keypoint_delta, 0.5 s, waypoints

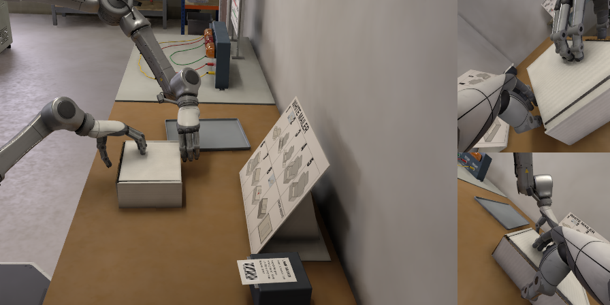R -272 699 1318, 29 95 13, 86 -31 40, 88, tips 10 1 133, 25 104 135, 7 105 135, -12 101 132. L -90 718 1370, 12 98 -16, -8 17 98, 20, tips 16 -33 134, 25 -69 135, 6 -69 136, -12 -69 131. Base. Camera 779, 2 46 89, 100 -5 0

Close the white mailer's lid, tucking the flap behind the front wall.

R499501500504499502496502498t500500500i500496501m500496501r500500500 L501499501501498496500500504t500501500i501501500r500500500 B500500500
